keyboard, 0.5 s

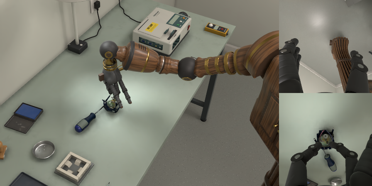R -81 1122 1124, 5 100 -7, 58 -9 -81, 18, tips 0 -19 145, 23 103 129, 0 17 146, -23 103 129. L 316 887 293, 0 100 0, -28 0 96, 126, tips 0 76 145, 23 -74 147, 0 -74 147, -23 -74 147. Camera 1214, 2 70 71, 100 -3 0

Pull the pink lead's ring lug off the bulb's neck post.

R> d2 f24 L> a2
